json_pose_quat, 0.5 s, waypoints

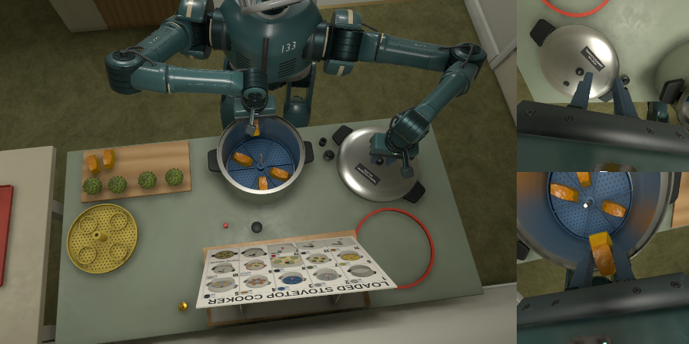R 292 -10 1012, 0 -2 -100, 24 -97 2, 29. L 359 361 1020, 0 -1 -100, 1 -100 1, 32. Base. Camera 777 60 1962, -34 -4 -94, -13 99 1
{"right": {"position": [0.292, -0.010, 1.012], "rotation": [0.008, 0.992, 0.123, -0.001], "gripper": 0.029}, "left": {"position": [0.359, 0.361, 1.020], "rotation": [0.003, 1.000, 0.004, 0.000], "gripper": 0.032}, "base": [0.000, 0.000, 0.000]}

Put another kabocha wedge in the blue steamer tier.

{"right": {"position": [0.289, 0.005, 0.901], "rotation": [0.002, 0.993, 0.122, -0.001], "gripper": 0.020}}
